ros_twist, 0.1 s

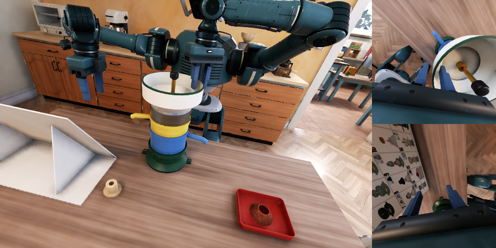R 387 -325 227, 0 -1 -100, -100 0 0, 60. L 324 14 298, 0 0 -100, 57 -82 0, 28. Base. Camera 852 41 481, -84 -8 -54, -17 98 13

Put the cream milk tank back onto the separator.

right_twist: {linear: {x: 0.000, y: 0.000, z: 0.000}, angular: {x: 0.00, y: 0.00, z: 0.00}}
right_gripper: {position: 0.060}
left_twist: {linear: {x: 0.001, y: 0.001, z: 0.095}, angular: {x: 0.00, y: 0.00, z: 0.00}}
left_gripper: {position: 0.028}
cmd_vel: {linear: {x: 0.000, y: 0.000}, angular: {z: 0.00}}
